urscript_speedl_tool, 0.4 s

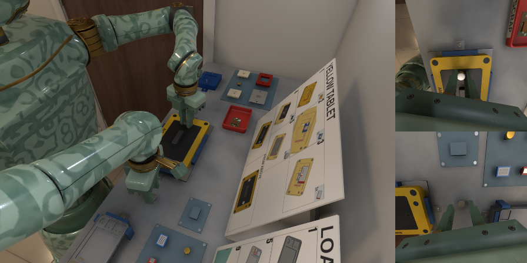R -115 526 324, -1 100 0, -18 0 -98, 34. L -39 523 577, -2 100 -1, 79 1 -61, 17. Camera 565, 0 70 71, 100 1 0

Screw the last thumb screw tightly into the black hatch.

speedl(in_tool([0.000, 0.001, 0.000, 0.00, 0.00, 0.00]), a=5) # right
rq_move(176) # right
speedl(in_tool([0.000, 0.000, 0.000, 0.00, 0.00, 2.22]), a=5) # left
rq_move(235) # left
